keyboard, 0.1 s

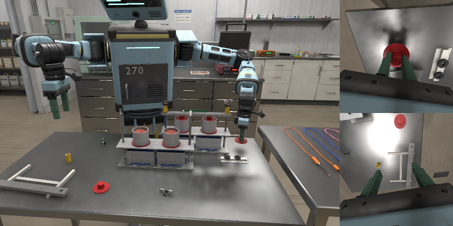R -396 280 763, 0 100 0, 3 0 -100, 71. L 375 530 1045, 0 100 0, -35 0 -94, 24. Base. Camera 587, 0 35 94, 100 0 0

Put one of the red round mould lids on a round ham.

L> d2 r22 s11 x24
